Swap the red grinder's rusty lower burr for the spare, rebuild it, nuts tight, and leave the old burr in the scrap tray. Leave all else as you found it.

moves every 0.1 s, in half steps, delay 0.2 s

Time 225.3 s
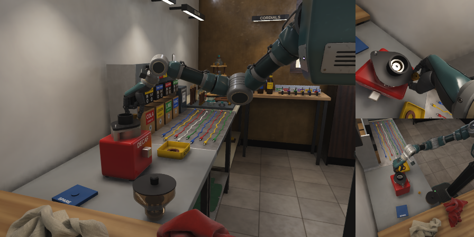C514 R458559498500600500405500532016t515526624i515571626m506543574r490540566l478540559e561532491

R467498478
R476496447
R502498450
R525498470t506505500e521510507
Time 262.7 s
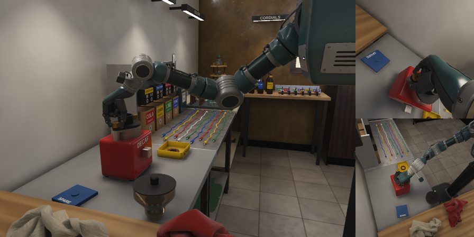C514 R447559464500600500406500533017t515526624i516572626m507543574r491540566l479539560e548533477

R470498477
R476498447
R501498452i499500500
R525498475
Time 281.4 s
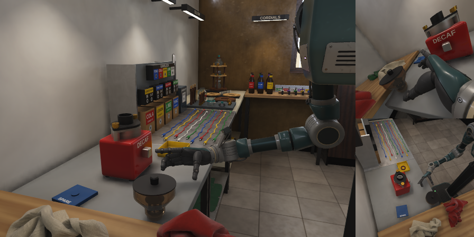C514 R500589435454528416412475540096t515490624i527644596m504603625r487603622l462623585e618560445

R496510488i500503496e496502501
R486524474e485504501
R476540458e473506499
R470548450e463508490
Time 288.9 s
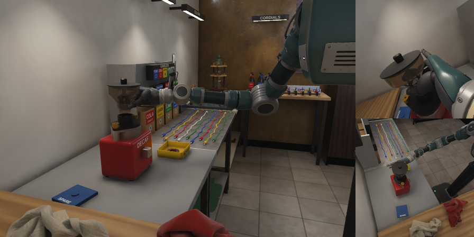C514 R450543481427529438432475569089t512506626i527646594m504573626r487568622l461623585e583542489

R504496495
hold
hold
hold
hold
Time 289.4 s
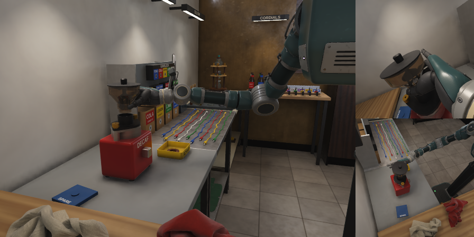C514 R450543481427529438432475569089t512506626i527646594m504573626r487568622l461623585e584543489

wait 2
R501498496501500498500
R499504496
R499506496501500498500
R501508498
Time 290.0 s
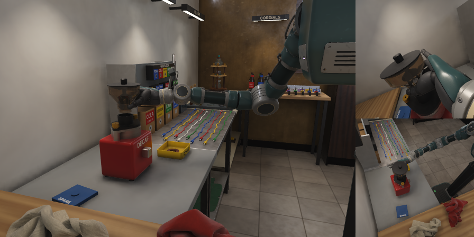C514 R450543481427530438431476569089t512506626i527646594m504573626r487568622l461623585e583543489

R503508499
R503508499
R501506496
R501506496
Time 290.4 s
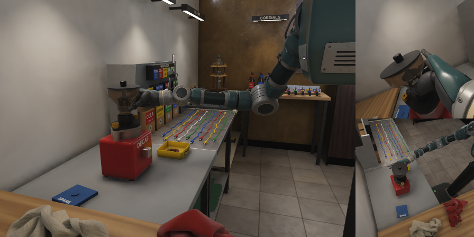C514 R450545481428530438431476569089t512506626i527646594m504573626r487568622l461623585e583542489

R502508494
R501508496
R501506496
R503506497
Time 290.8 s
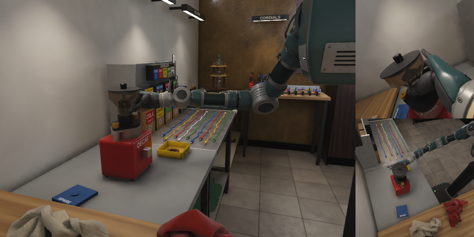C514 R450548481428530438431476569089t512506626i527646594m504573626r487568622l461623585e583541491

R502506494
R501506496
R501506496
R501496496
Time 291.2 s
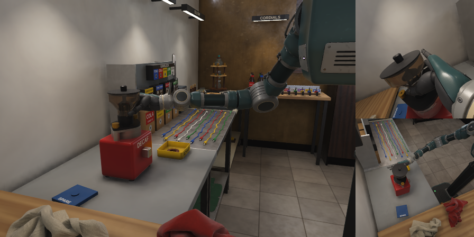C514 R450550481428530438431476569089t512506626i527646594m504574626r487568622l461623585e583539493

hold
R502496494
hold
hold
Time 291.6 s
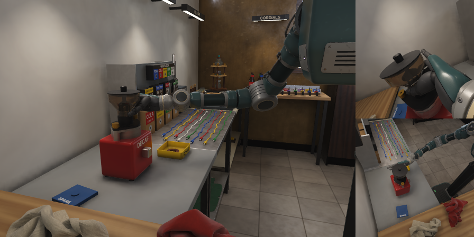C514 R450550482428530438431476569089t512506626i527646594m504574626r487568622l461623585e583539493

hold
Rt500509501m500499500r500501500
Rt507498501m500508501r500507501
Rt508502502m500509502r501509502
Rt508502501m501509501r503509501
Rt502495499m500510501r501509501
Rt497488497m500509500r500509501
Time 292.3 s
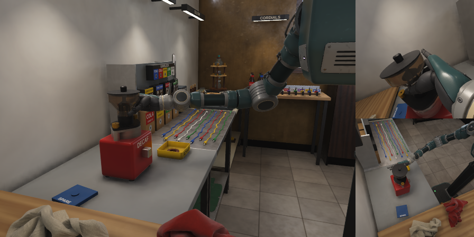C514 R450550481428530438431476569093t517505627i527646594m504580627r487574623l461623585e583539493

Rt500491498m500509500r499509500
Rt499489497m500508499r499509500
Rt497495499m500507499r499509499
Rm500506498r499509499
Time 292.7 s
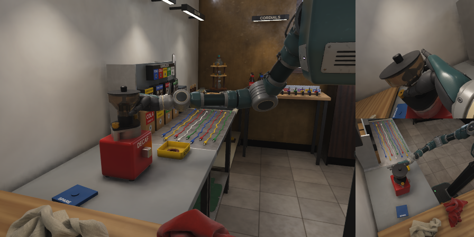C514 R450550482428530438431476569096t518497625i527646594m504591628r488585624l461623585e583539493

Rm500506498r500509499
Rt499499500r500509498
hold
R505496497m500501500
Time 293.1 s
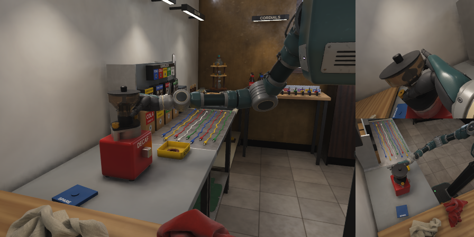C514 R450550482428530438431476569096t515492624i527646594m504599626r487597623l461623585e583539493

R518496508
R531494521e528482524
R544492532e540500507
R549490536
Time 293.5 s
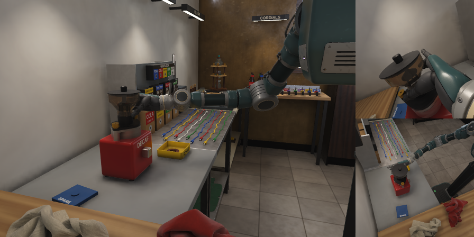C514 R452550483428531438431476569096t515490624i527646594m504602625r488603621l461623585e586537495

R554488539
R555490542
R562488548
R566488554
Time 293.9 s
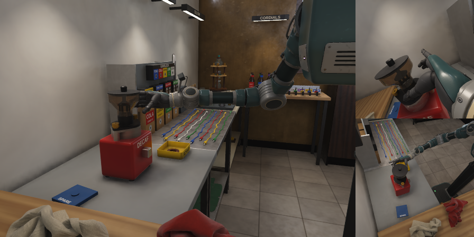C514 R461548491428531438431476569096t515490624i527646594m504602625r488603621l461623585e594539495

R568486555
R565486552
R552488541
R535492527
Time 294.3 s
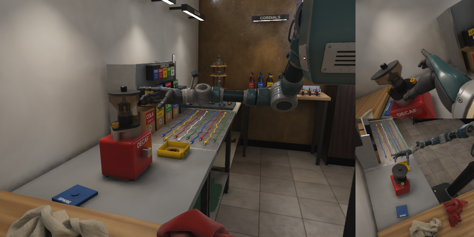C514 R476546503428531438431476569096t515490624i527646594m504602625r488603621l461623585e607540493

R519496513
hold
hold
hold
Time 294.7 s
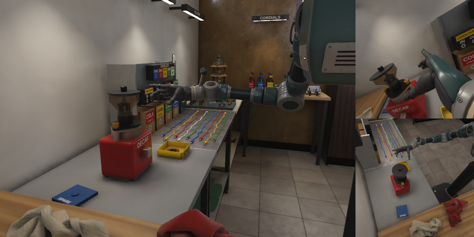C514 R483544509428531438431476568096t515490624i527646594m504602625r488603621l461623585e611540493

hold
hold
R501498498
hold
